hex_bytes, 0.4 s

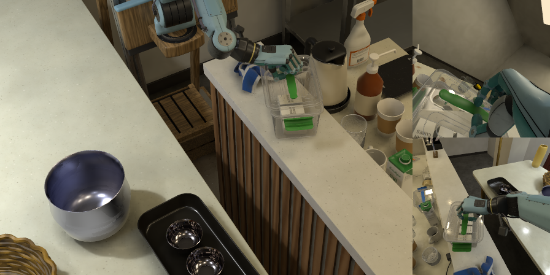R 172 1258 1427, 53 84 -12, 85 -53 -1, 13, tips 16 16 107, 21 43 116, 6 43 75, -10 40 66, -21 39 60. Camera 1425, -5 73 69, 100 7 0

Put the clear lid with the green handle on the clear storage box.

7DC7AB8CA77C812808E66800800800800800800800800800800800800800800800
